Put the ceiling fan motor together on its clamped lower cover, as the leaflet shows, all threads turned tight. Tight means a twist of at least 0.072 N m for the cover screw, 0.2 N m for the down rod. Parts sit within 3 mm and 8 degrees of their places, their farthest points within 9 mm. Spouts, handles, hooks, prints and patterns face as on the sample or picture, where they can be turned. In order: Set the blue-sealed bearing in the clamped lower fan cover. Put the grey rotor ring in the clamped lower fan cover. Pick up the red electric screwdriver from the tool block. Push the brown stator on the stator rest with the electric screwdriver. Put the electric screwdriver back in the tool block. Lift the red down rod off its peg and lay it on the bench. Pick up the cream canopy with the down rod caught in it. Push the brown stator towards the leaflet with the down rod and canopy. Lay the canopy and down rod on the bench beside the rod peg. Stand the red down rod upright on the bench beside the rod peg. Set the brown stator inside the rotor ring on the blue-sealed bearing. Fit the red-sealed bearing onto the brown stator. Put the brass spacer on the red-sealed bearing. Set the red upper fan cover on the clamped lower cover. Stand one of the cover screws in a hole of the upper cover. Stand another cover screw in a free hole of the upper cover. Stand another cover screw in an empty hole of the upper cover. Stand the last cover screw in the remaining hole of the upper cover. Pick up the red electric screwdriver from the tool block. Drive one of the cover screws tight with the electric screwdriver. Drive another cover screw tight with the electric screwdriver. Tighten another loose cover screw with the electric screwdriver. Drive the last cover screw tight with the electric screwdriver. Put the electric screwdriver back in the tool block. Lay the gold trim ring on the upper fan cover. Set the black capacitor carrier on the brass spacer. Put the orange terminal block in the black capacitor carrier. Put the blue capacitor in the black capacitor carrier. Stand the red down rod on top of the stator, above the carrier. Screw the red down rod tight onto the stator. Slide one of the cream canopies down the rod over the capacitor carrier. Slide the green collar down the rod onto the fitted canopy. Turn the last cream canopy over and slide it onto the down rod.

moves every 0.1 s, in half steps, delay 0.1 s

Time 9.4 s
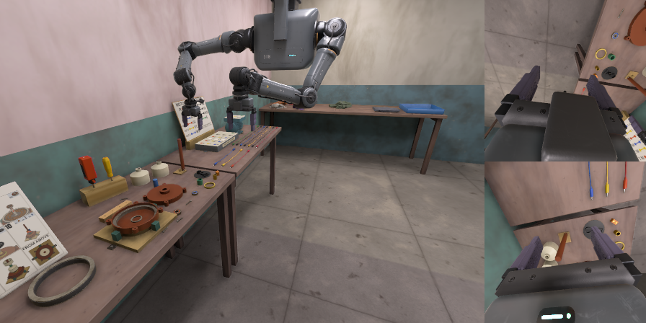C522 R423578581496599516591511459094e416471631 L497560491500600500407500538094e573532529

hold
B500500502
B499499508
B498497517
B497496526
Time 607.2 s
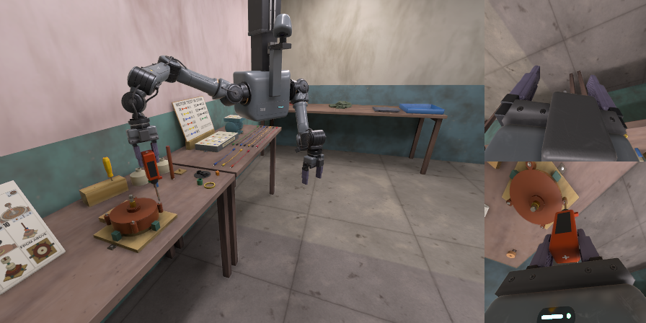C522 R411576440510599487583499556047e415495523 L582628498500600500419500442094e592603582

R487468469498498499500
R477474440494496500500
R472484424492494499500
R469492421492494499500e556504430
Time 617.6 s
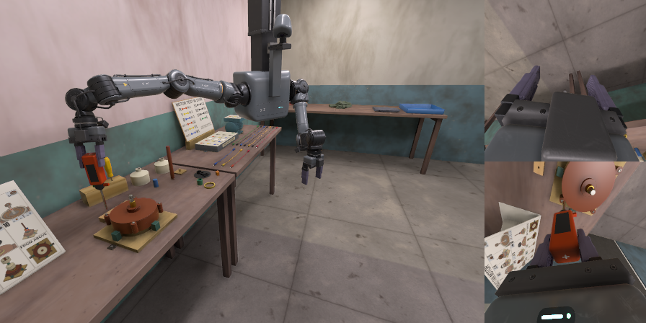C522 R370572425503597477599500514046e427511499 L581628498500600500419500442094e592603582

hold
R500498500500508500500
R500498500500516500500
R498498499500522500500
R498500499500528500500
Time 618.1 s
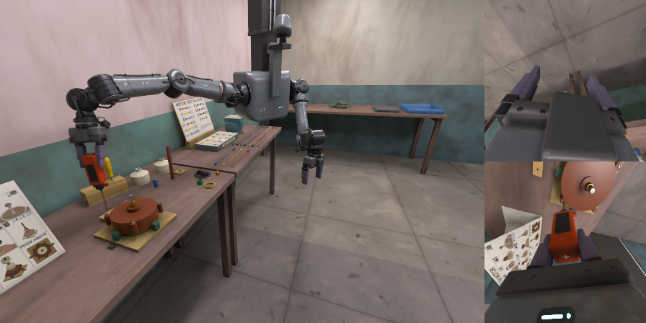C522 R370572425500597477600500503046e428511499 L581628498500600500419500442094e592603582

R500500500500530500500
R500500500500530500500
R500500500500530500500
R500500500500530500500
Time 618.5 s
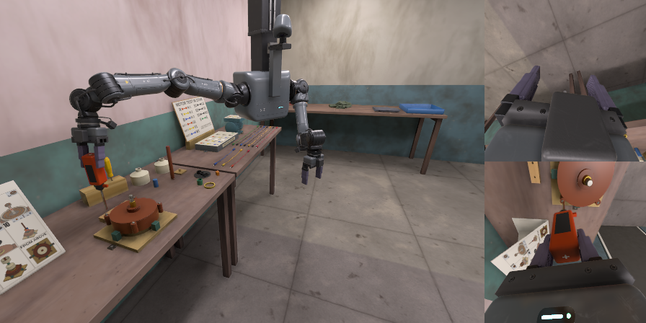C522 R370572425495597478598501480046e428510499 L581628498500600500419500442094e592603582

R500498500500524500500
R498498499500516500500
R498498499500508500500
R500498500500504500500
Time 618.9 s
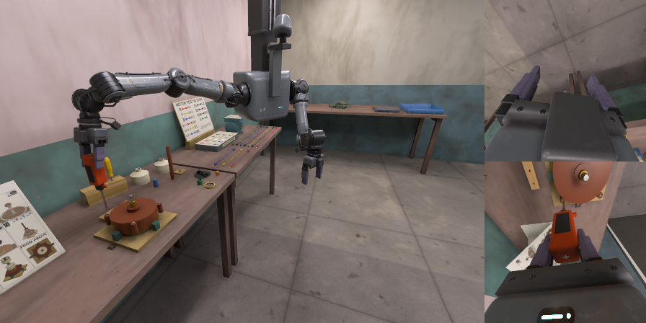C522 R369572425492597479594500467046e429510499 L581628498500600500419500442094e592603582

R500498500
hold
hold
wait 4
R497504497
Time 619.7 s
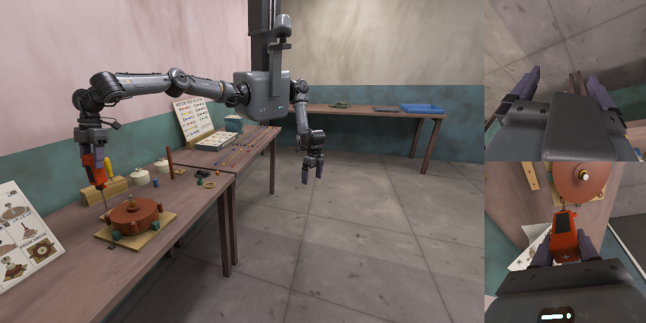C522 R369572425492597479594500466046e429510499 L581628498500600500419500442094e592603582

R495508496499502502500
R497512497
R499512497
R498512499
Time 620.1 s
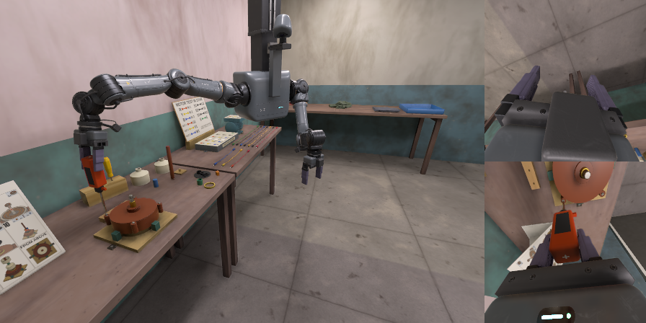C522 R369575425491597479594501466046e428511499 L581628498500600500419500442094e592603582

R498508499
hold
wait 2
R500504500
R502510501
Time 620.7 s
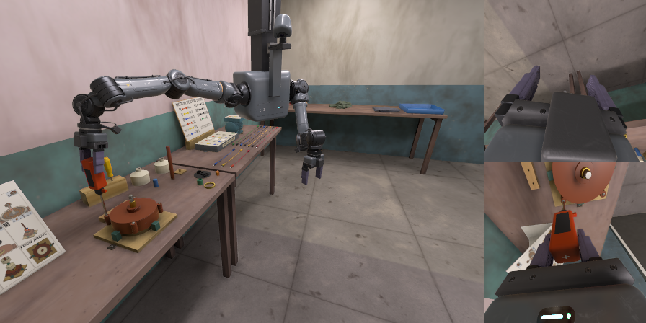C522 R369576424491597478594501466046e428511499 L581628498500600500419500442094e592603582

R501514503
R501518503
R501520503
hold
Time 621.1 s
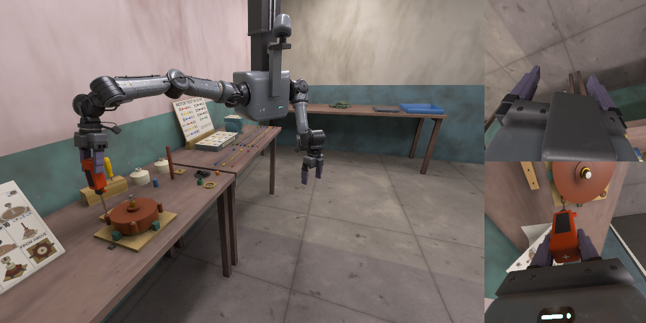C522 R369576424491597479594501466046e428511499 L581628497500600500419500442094e592603582

R501522504
hold
hold
R503522505
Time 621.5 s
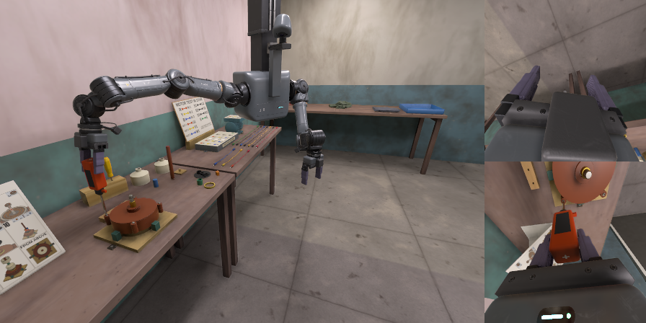C522 R369576424491597478594501466046e428511499 L581628497500600500419500442094e592603582

hold
R501522504
R501524504
hold
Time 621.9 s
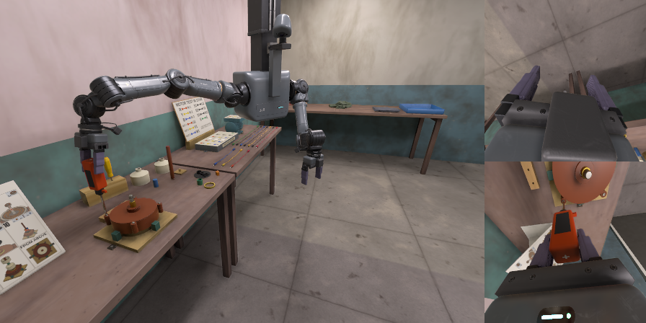C522 R369577424491597478594501466046e427511499 L581628497500600499419500442094e592603582

hold
hold
hold
hold
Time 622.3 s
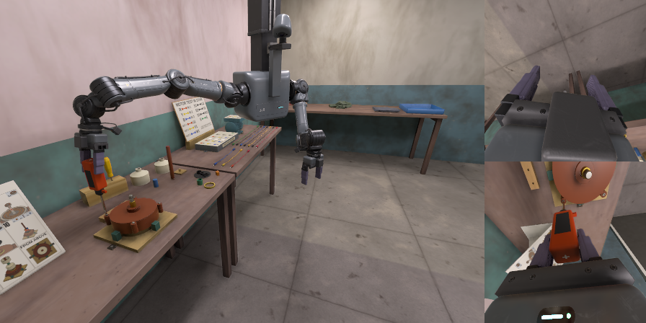C522 R369577424491597478594501466046e427511499 L581628497500600499419500442094e592603582

hold
hold
R503524505
hold
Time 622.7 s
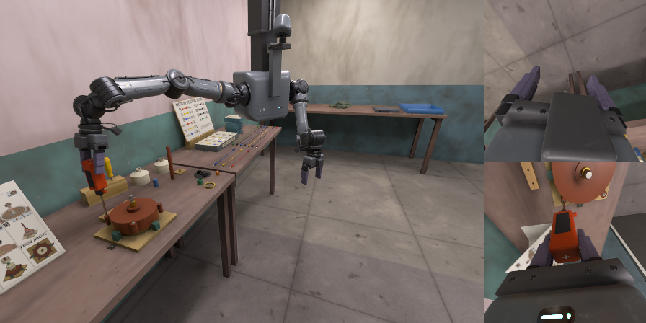C522 R369577424491597478594501466046e427511499 L581628497500600499419500442094e592603582

hold
hold
hold
hold
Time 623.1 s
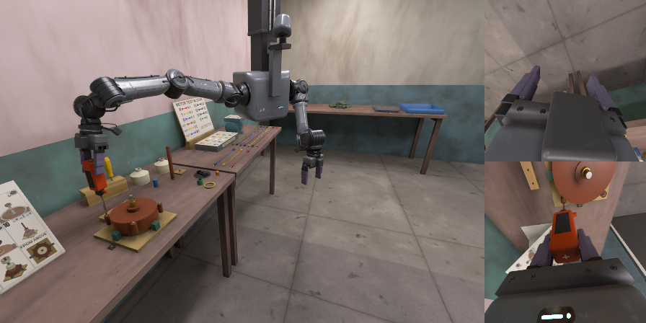C522 R369577424491597478594501466046e427511500 L581628497500600499419500442094e592603582

R501524503
hold
hold
R500522506
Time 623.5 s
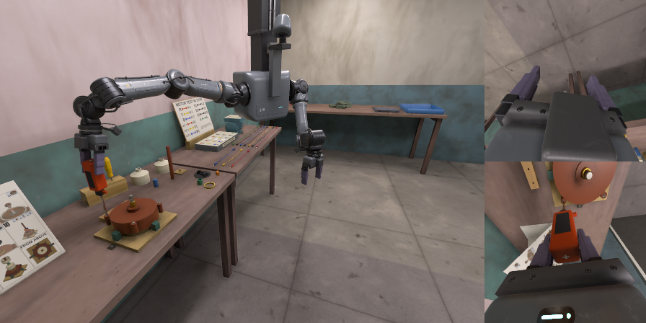C522 R369577424491597479594502467046e428511499 L581628497500600499419500442094e592603582

hold
R501524504
hold
hold
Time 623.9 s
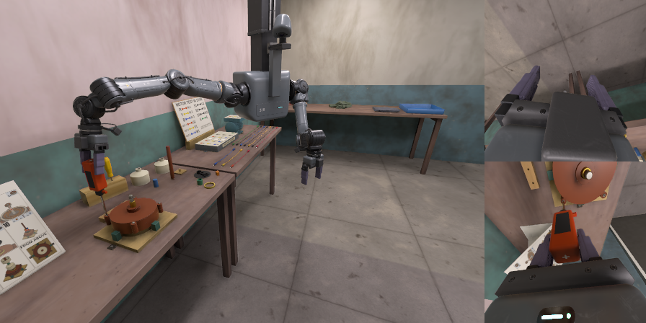C522 R369577424491597479594502467046e427511499 L581628497500600499419500442094e592603582

R503524505498502499500
hold
R501522504
hold
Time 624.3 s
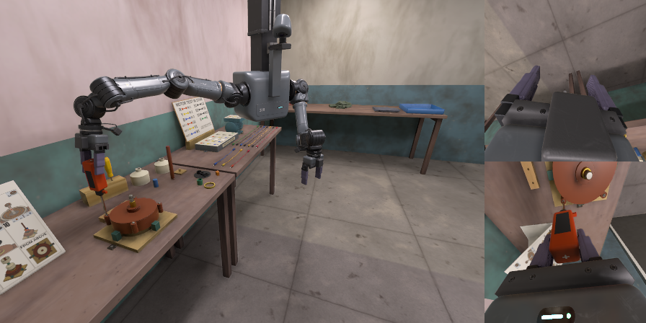C522 R369577424491597478594502467046e427511500 L581628497500600500419500442094e592603582

hold
hold
R505498504
R505496504
R504490501501500498500
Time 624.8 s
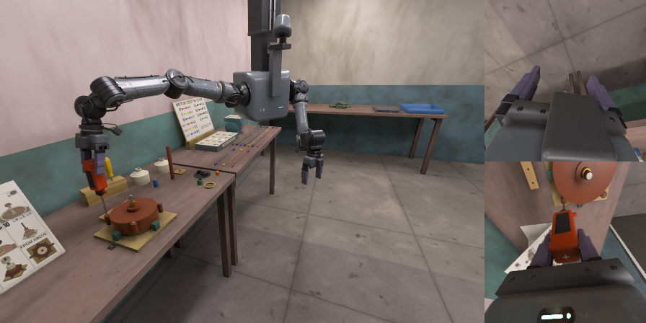C522 R369577425490597477594502467046e427511500 L581628498500600500419500442094e592603582

R503486499
R503480499
R503474499
R501468498
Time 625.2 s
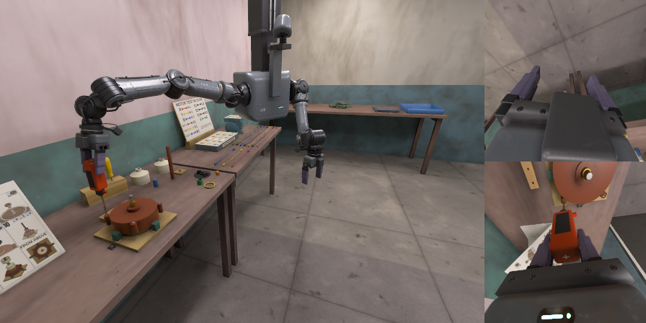C522 R369577425490597477594502467046e427511500 L582628498500600500419500442094e592603582

R501462496
hold
hold
R499502502
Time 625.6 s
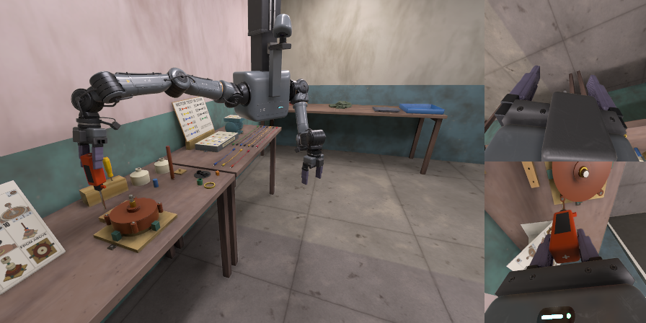C522 R369572424491597478594501467046e429510499 L581628498500600500419500442094e592603582

hold
hold
hold
R494486506500502500500
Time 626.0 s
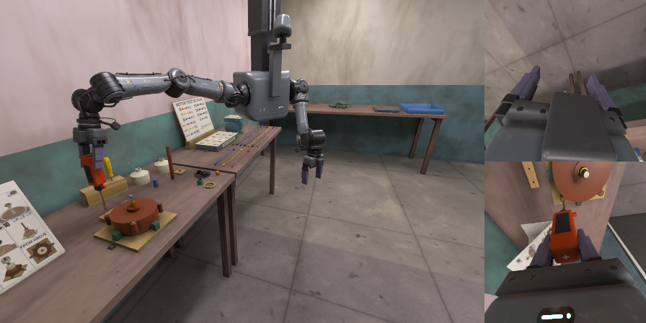C522 R369572424491597478594501467046e429510499 L581628498500600500419500442094e592603582

R484474518500504500500
R463480543500506500500
R443496568500508500500
R435506580500510500500
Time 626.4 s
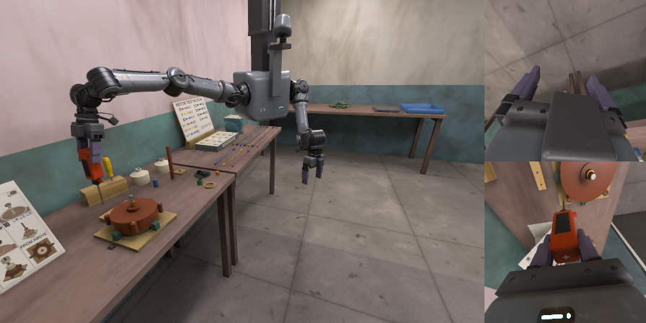C522 R361569433490597478593501463046e425509502 L581628498500600500419500442094e592603582

R436506582500510500500
R437504581502510501500
R435504580502510501500
R435504580500510500500
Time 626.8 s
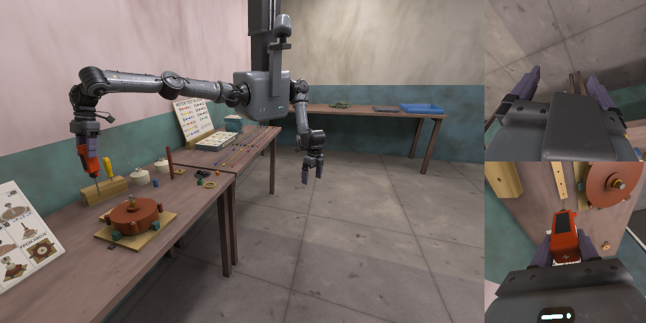C522 R347570451489597479590501456046e419514507 L581628498500600500419500442094e592603582

R435504580500510500500e477528520
R433504579500510500500e474524528
R436504576500510500500e474524529
R446504565502508501500e478526524
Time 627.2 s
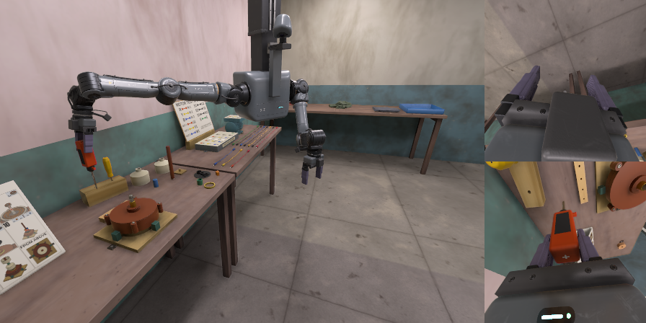C522 R333572469488597480586500449046e414520512 L581628498500600500419500442094e592603582

R456502553501506503500e482530517
R462502547499506502500e486532517
R464500541500506500500e484516522
R466504540502504501500e483490528
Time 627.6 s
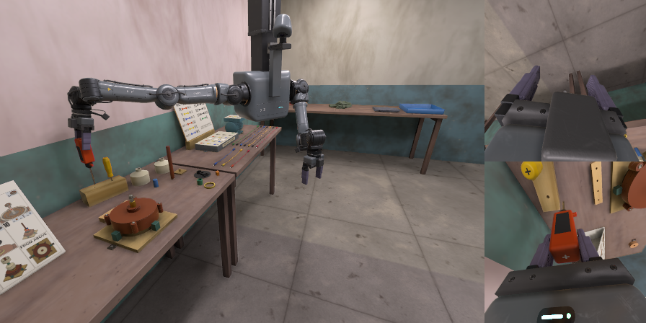C522 R325573479487597480584500445046e410526517 L581628498500600500419500442094e592603582

R466508540502504501500e483474534
R466508540500506500500e481468540
R476512530e488478532
R489516513499502502500
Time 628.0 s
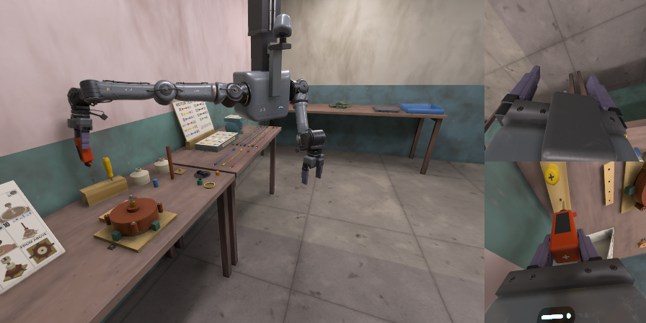C522 R318575488487597481582500443046e407520524 L581628498500600500419500442094e592603582

R497514501
R501506498
hold
hold
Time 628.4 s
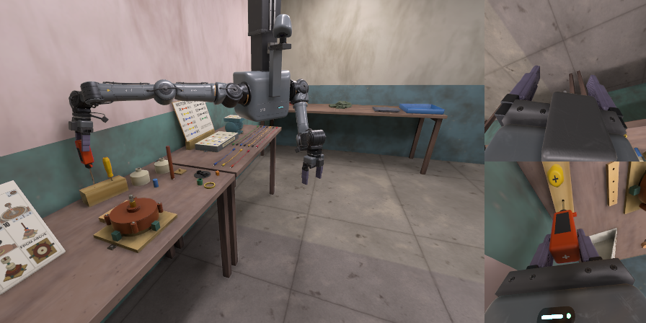C522 R318577488486597481582501442046e406521525 L581628498500600500419500442094e592603582

hold
hold
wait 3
R496502499
R495504496500502500500
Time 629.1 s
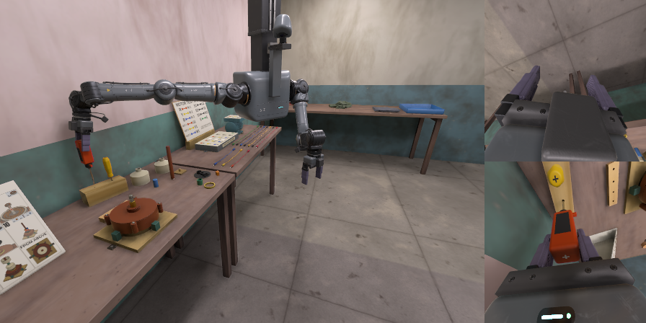C522 R318577488486597481582501442046e406521525 L581628498500600500419500442094e592603582

R494506494
R493506496
R495508496499500502500
R494508498
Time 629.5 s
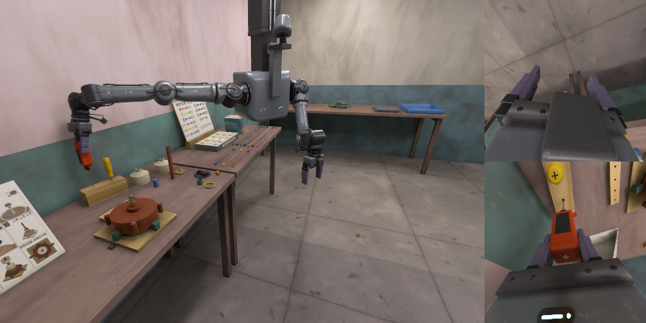C522 R317579487485597481581501442046e406522525 L581628498500600500419500442094e592603582

R496510499
R498510499
R500510500
R500510500
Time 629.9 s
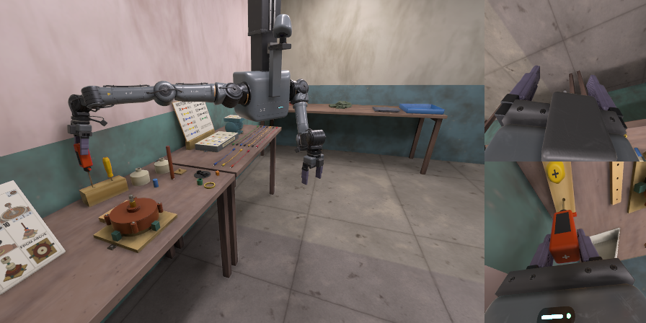C522 R316581487485597481581501442046e406522525 L581628498500600500419500442094e592603582

hold
hold
R503510499502500501500
hold
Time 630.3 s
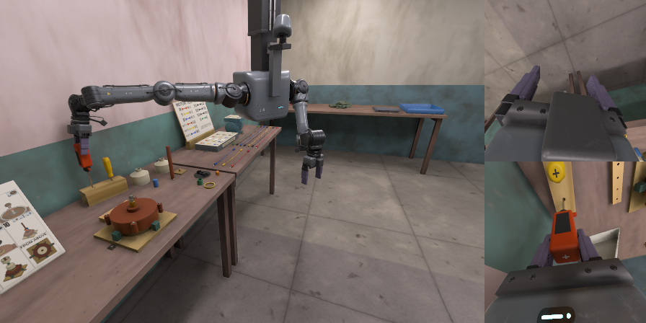C522 R316581487485597481581501441046e406522526 L581628498500600500419500442094e592603582

hold
hold
hold
hold
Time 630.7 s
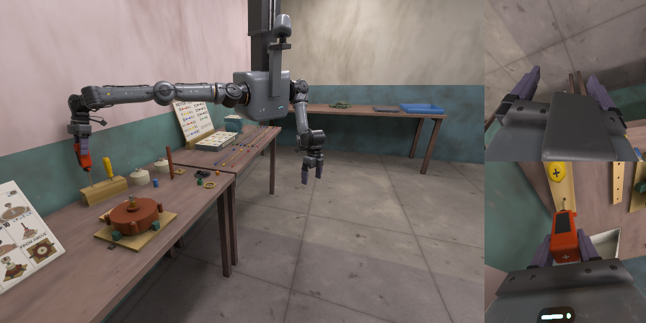C522 R316581487485597481581501441046e406522525 L581628498500600500419500442094e592603582

hold
hold
hold
hold
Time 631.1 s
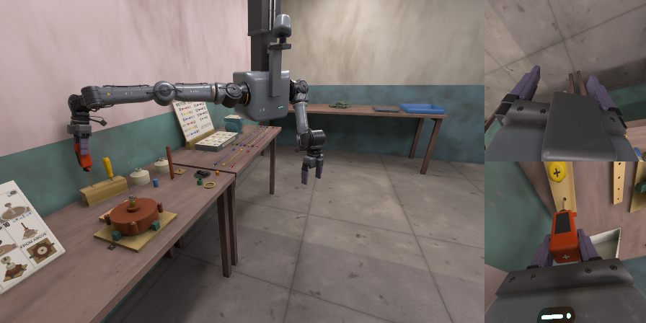C522 R316581487485597481581502441046e406523525 L581628498500600500419500442094e592603582

hold
hold
hold
hold
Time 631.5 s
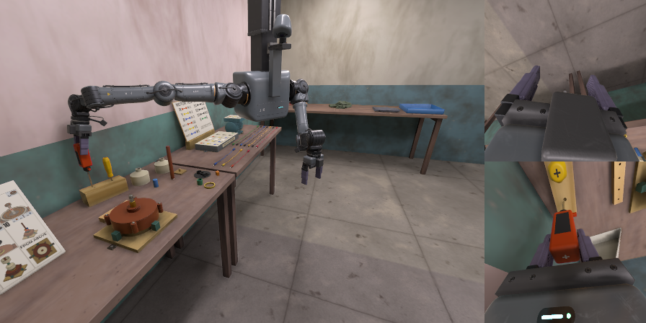C522 R316581487485597482581502441046e406523525 L581628498500600500419500442094e592603582

hold
hold
hold
hold
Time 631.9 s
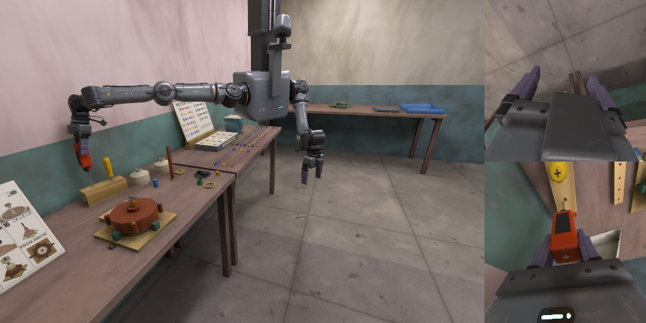C522 R316581487484597482581502441046e406523525 L581628498500600500419500442094e592603582

hold
hold
hold
hold
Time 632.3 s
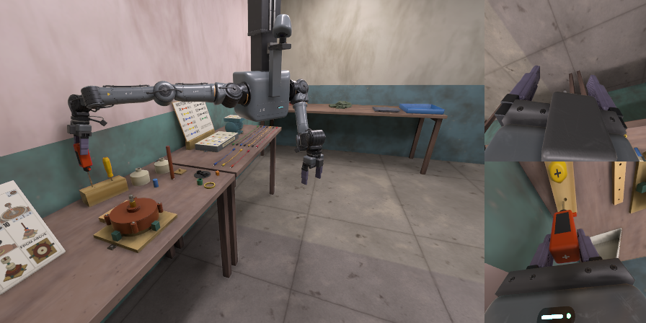C522 R316581487484597482581502441046e406523525 L581628498500600500419500442094e592603582

hold
hold
hold
hold
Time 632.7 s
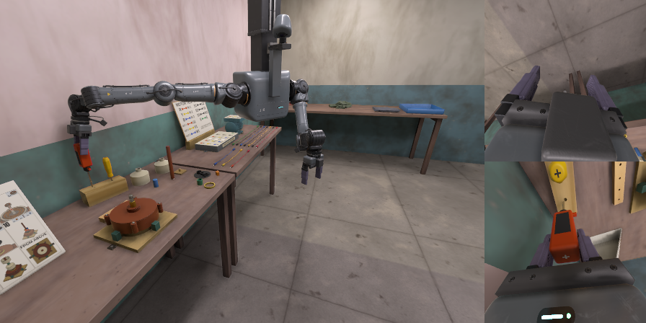C522 R316581487484597482581502441046e406523525 L581628498500600500419500442094e592603582

hold
hold
hold
hold
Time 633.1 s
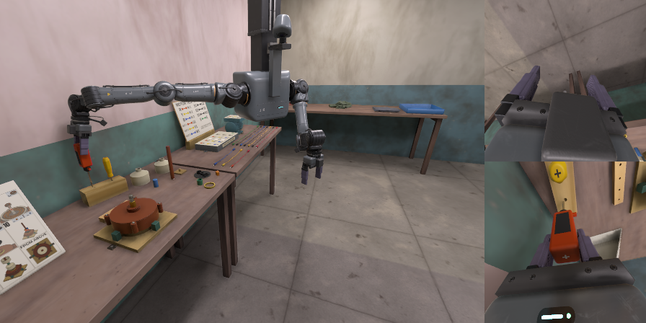C522 R316581487484597482581502441046e406523525 L581628498500600500419500442094e592603582

hold
hold
hold
hold
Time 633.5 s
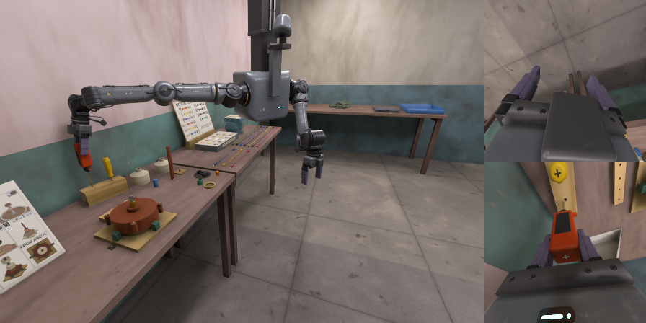C522 R316581487484597482581502441046e406523525 L581628498500600500419500442094e592603582

hold
hold
hold
hold
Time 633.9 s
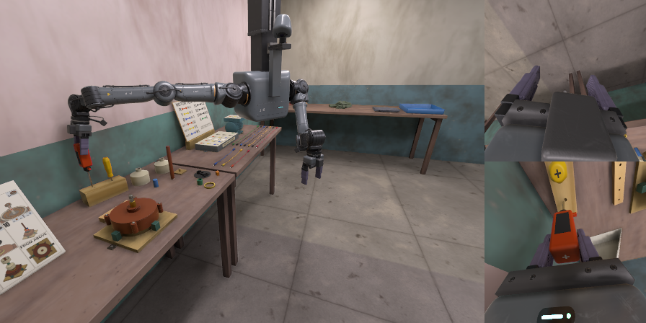C522 R316581487484597482581502441046e406523525 L581628498500600500419500442094e592603582

hold
hold
hold
hold
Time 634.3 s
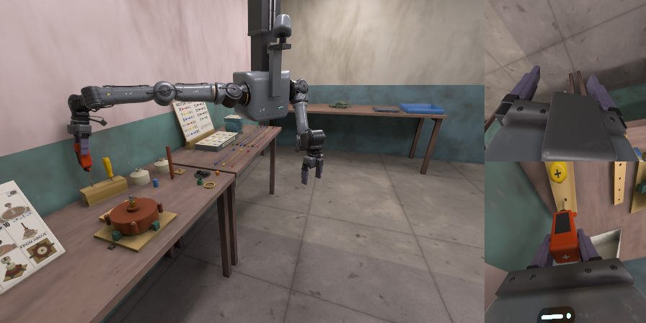C522 R316581487484597482581502441046e406523525 L581628498500600500419500442094e592603582

hold
hold
hold
hold
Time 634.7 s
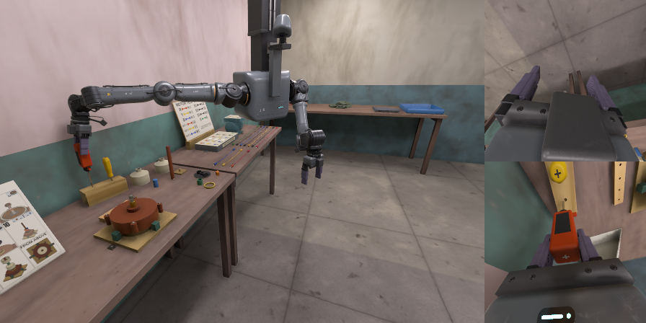C522 R316581487484597482581502441046e406523525 L581628498500600500419500442094e592603582

hold
hold
hold
hold
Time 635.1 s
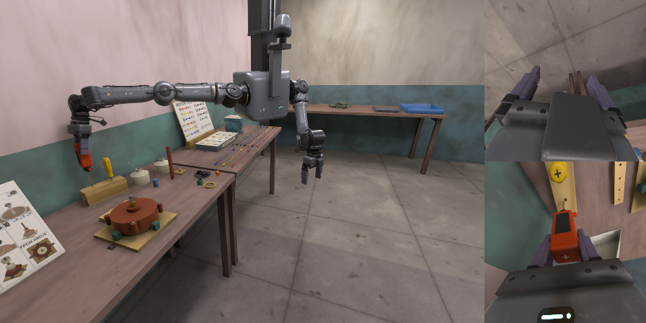C522 R316581487484597482581502441046e406523525 L581628498500600500419500442094e592603582

hold
hold
hold
hold
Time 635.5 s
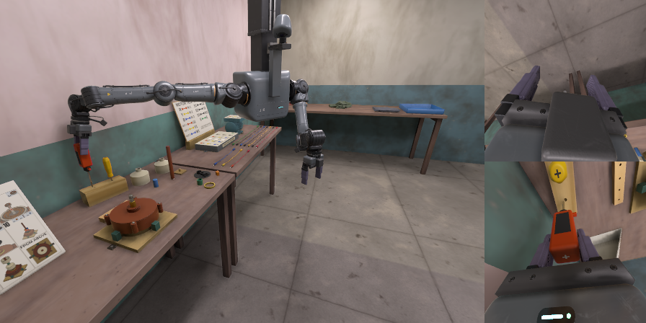C522 R316581487484597482581502441046e406523525 L581628498500600500419500442094e592603582

R506502495
R506492495
R506488500
R506488502e501480504
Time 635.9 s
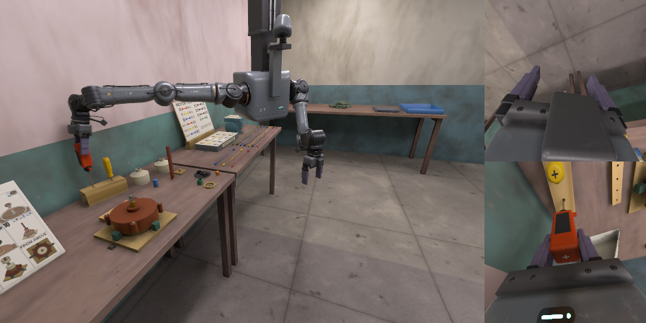C522 R317580487485597481581501442046e406522525 L581628498500600500419500442094e592603582

R504492501e498478508
Re499482508
R502500501
hold
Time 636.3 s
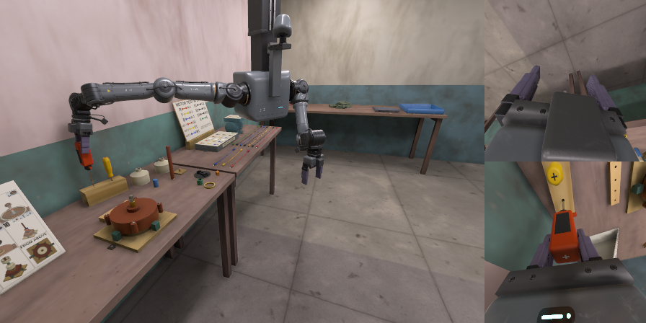C522 R317579487485597481581501442046e406518526 L581628498500600500419500442094e592603582

hold
hold
R500498500
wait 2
R500502500
R498508499
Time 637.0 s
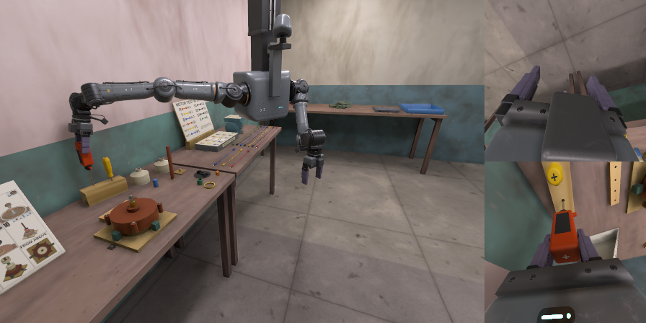C522 R318579487485597481581501442046e406518526 L581628498500600500419500442094e592603582

R498514499
R500518500
R500530500
R500544500
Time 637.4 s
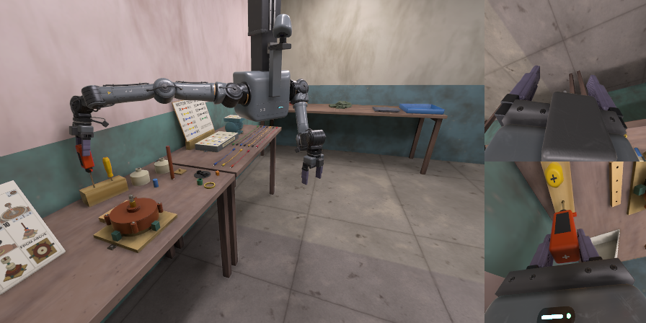C522 R317584487485597481581501442046e406520527 L581628498500600500419500442094e592603582

R500550500
R500548500
R500536500
R500524500
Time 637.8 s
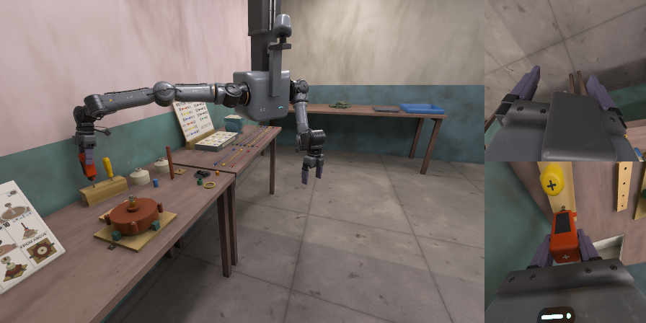C522 R317595487485597481581501442046e405524528 L581628498500600500419500442094e592603582

R500514500
R500508500
hold
R500500500
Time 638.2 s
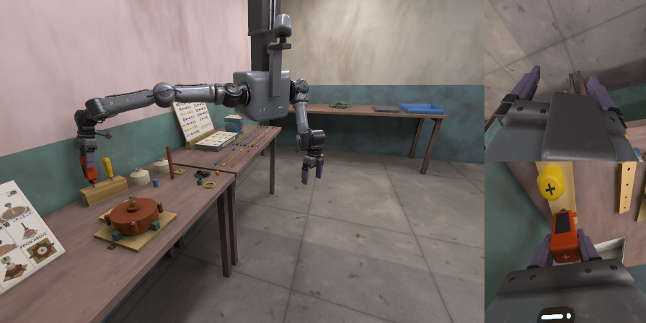C522 R317597487485597481581501442046e404525529 L581628498500600500419500442094e592603582

hold
hold
R500502500
R500504500500500500518
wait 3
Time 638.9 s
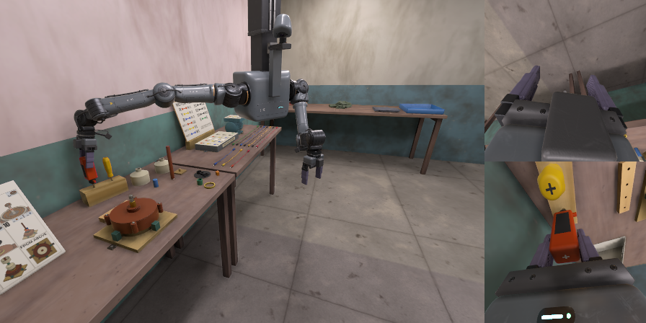C522 R317597487485597481581501441046e404525529 L581628498500600500419500442094e592603582

hold
hold
R500498500
R500484500
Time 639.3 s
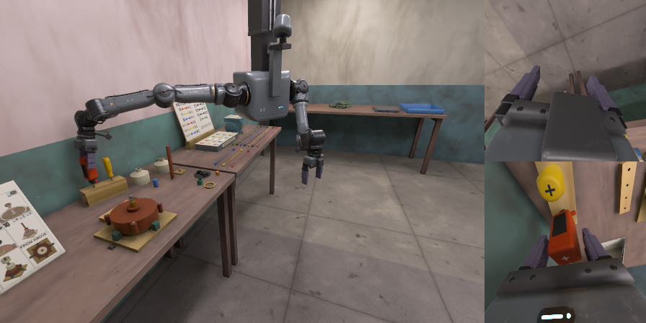C522 R317597487485597481581501442064e404525529 L581628498500600500419500442094e592603582

R500470500
R498454499
R500444500
R500450500
